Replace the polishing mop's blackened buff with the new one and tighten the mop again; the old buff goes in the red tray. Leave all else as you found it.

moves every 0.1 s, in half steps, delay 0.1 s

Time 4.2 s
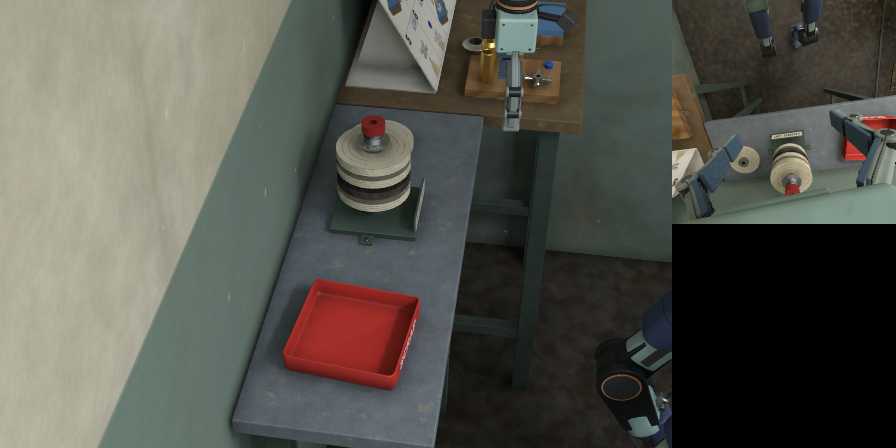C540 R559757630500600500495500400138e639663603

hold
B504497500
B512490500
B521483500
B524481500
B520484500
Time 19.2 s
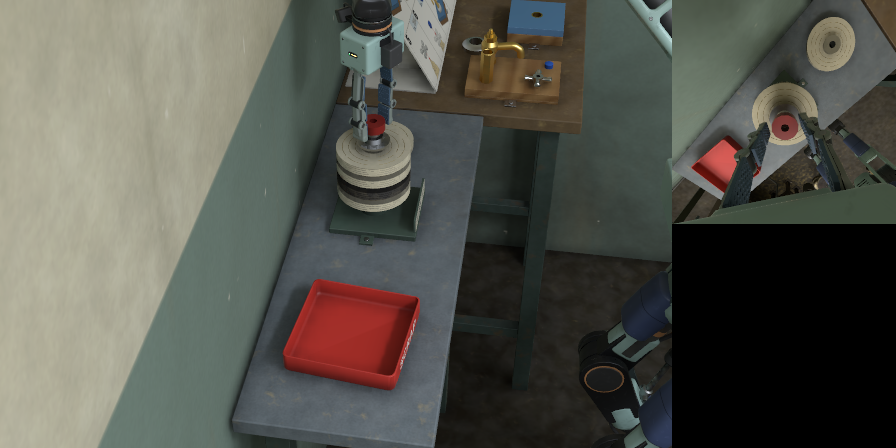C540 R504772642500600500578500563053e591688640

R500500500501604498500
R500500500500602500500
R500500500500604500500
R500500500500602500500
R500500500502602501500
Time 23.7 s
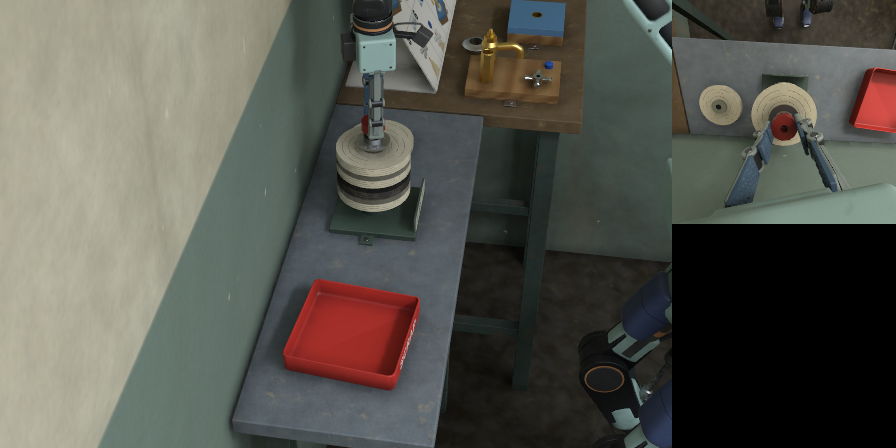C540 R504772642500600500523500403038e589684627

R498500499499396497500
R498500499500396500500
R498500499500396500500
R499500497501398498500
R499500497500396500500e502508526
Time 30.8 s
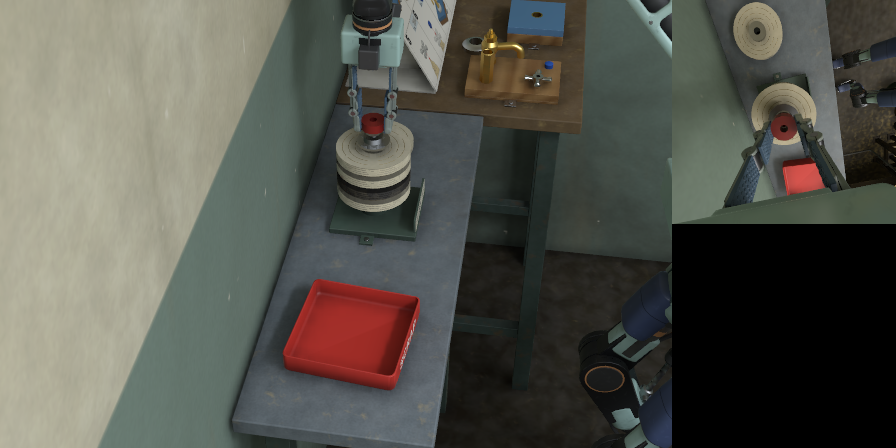C540 R504772642500600500600500504038e591687637

R498498499500398500500
R498498499500396500500
R498498499500404500500
R498498499500440500500
R498498499500478500500
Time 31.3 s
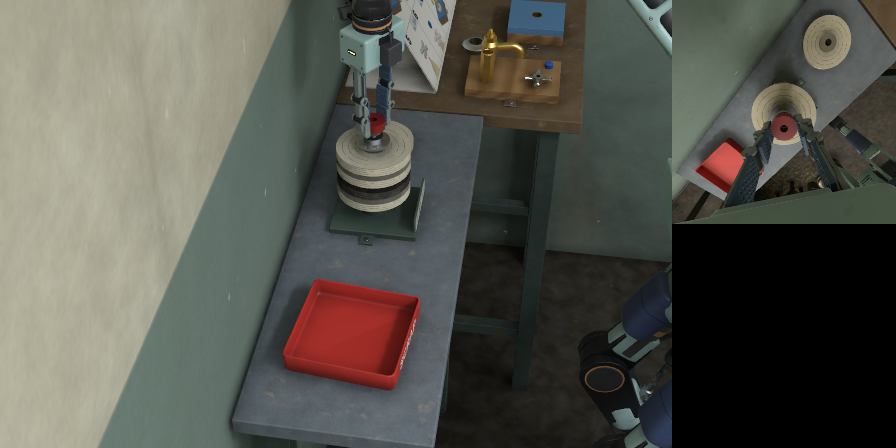C540 R504772642500600500563500578038e591688641

hold
hold
R498498499500500500515
R498498499500508500500
R500498500500544500500
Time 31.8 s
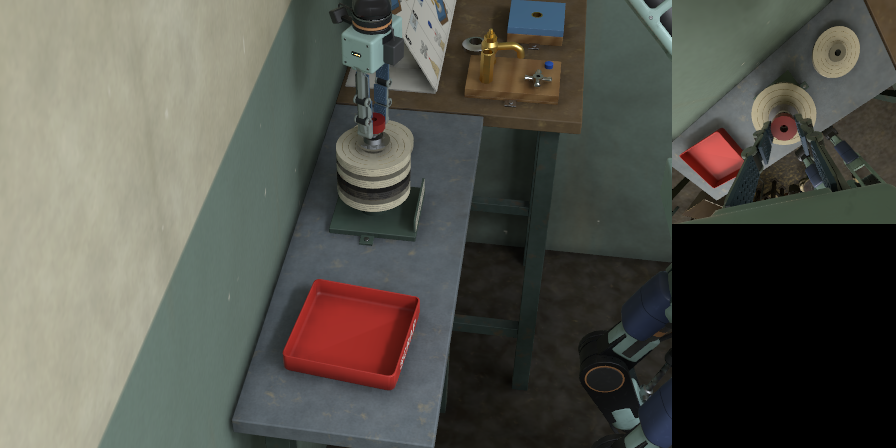C540 R504771642500600500555500584044e591689641

R502502501500582500500
R501502498500602500500
R501500498500604500500
R500498500501604498500
R500500500501604498500
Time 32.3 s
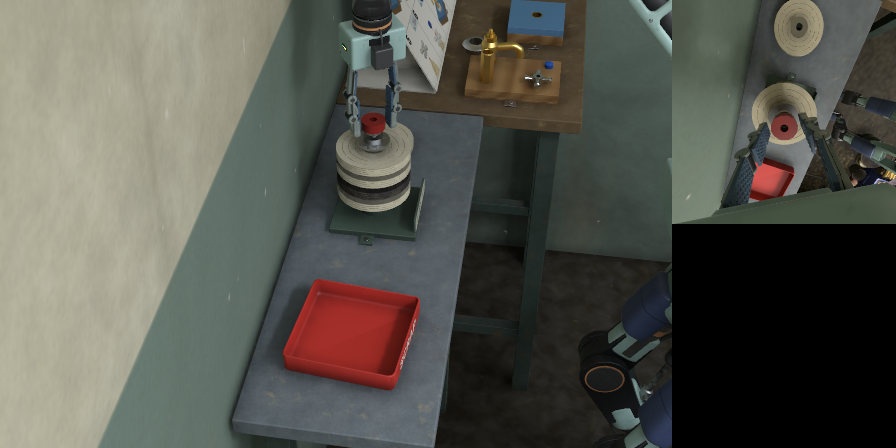C540 R504771642500600500598500518053e590686636

R500502500502602501500
R500500500502602501500e499496484
R500498500500602500500
R500502500500602500500
R500500500500600500500
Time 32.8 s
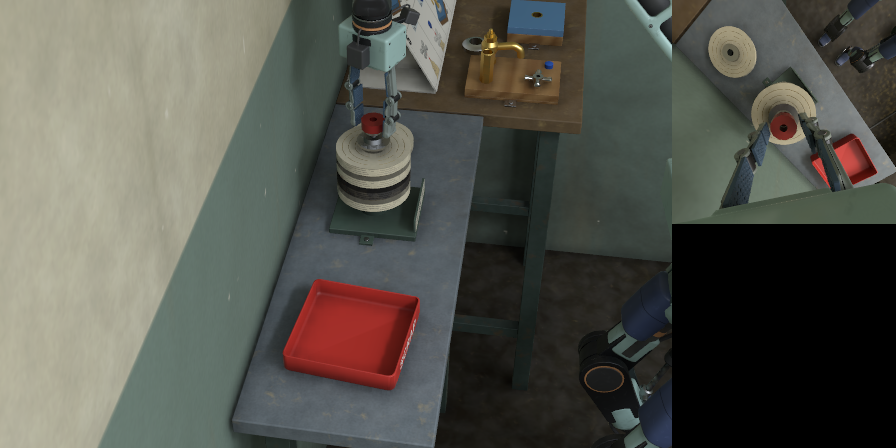C540 R504771642500600500569500428053e590685630

R500500500500602500500
R500500500500602500500
R500500500500604500500
R500500500500602500500
R500500500500602500500
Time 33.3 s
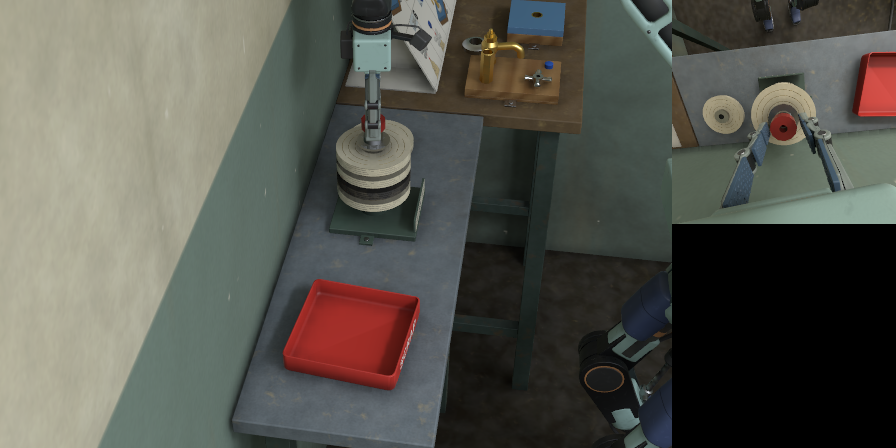C540 R504772642500600500479500402053e588684625

R500500500500602500500
R500500500500602500500
R500500500500604500500
R500500500503602499500
R500500500503602499500
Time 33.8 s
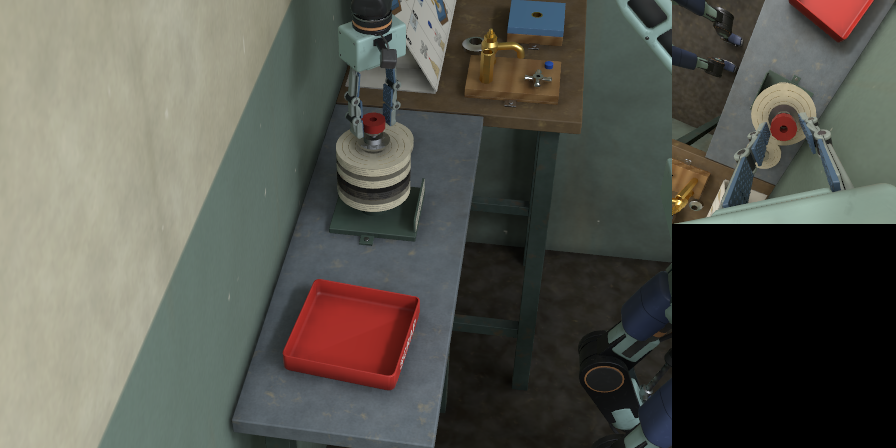C540 R504771642500600500407500463053e587684619

R500500500500602500500
R502500501500602500500
R500500500500604500500
R500500500502604501500e498500487
R500500500502602501500
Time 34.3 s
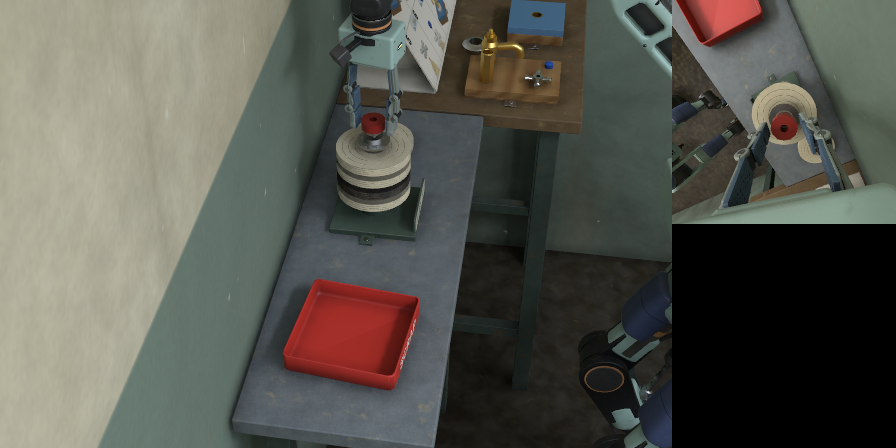C540 R504771642500600500418500557053e586685614

R500500500500604500500
R500500500500594500473
R500500500500560500500
R500500500500514500500
R500500500500460500500
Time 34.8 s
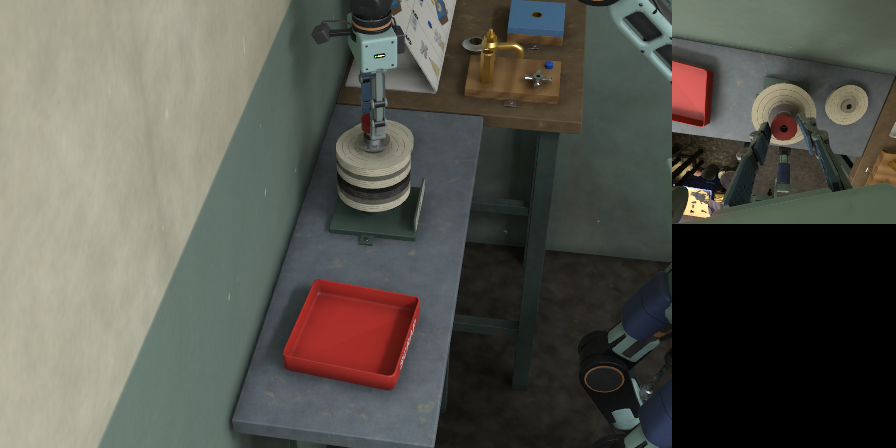C540 R504771642500600500478500598043e584685611

R500500500500416500500
R500500500500398500500
R500500500500396500500
R500500500500398500500
R500500500500398500500
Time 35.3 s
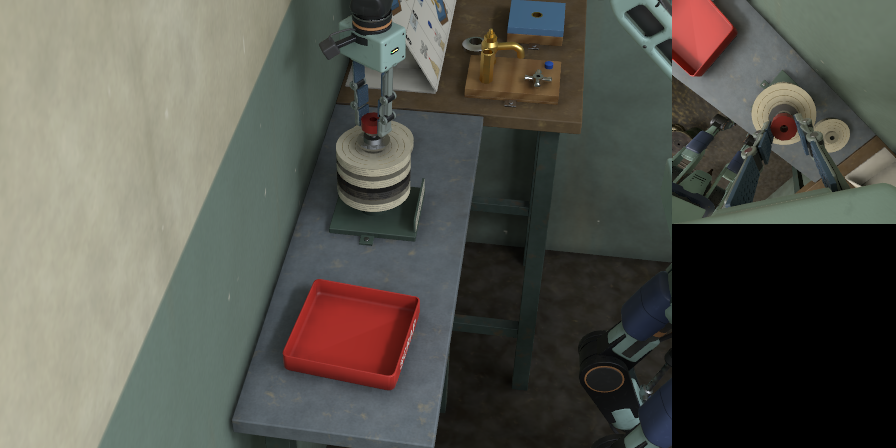C540 R504771642500600500415500552038e586684615

R500500500498398499500
R500500500498396499500
R500500500500396500500
R500500500500398500500
R500500500498396499500
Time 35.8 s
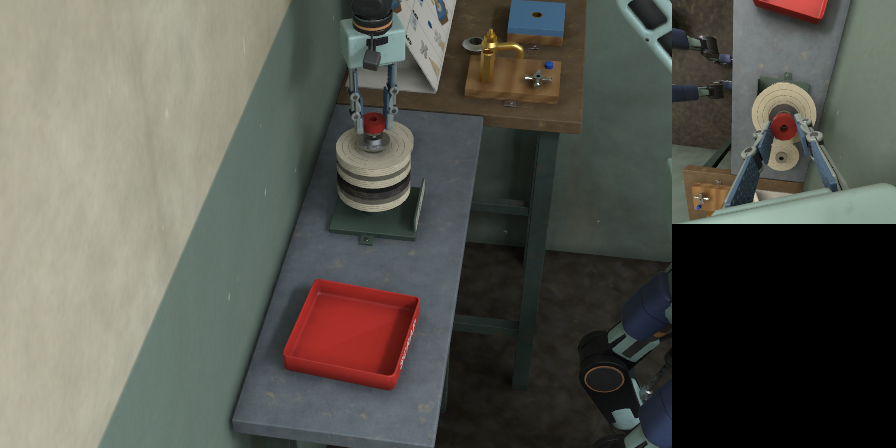C540 R504771642499600500409500458038e588684621

R500500500498396499500
R500500500501398498500
R500500500501398498500
R500500500501398498500
R500500500501396498500
